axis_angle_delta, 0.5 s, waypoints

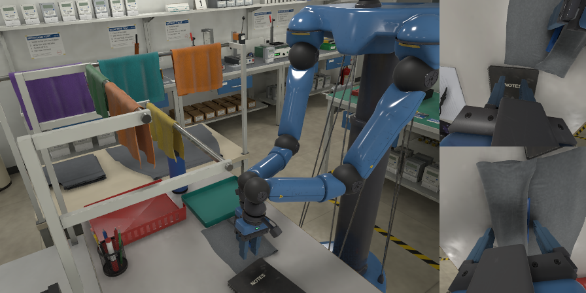R 492 -46 15, -1 0 -100, 100 -1 -1, 85. L 598 82 87, 14 -1 -99, -99 5 -14, 33. Base. Camera 1057 674 834, -48 -76 -45, -83 56 -5

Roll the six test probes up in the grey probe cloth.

right position: 0.1 0.0 0.0; gripper: 7.8
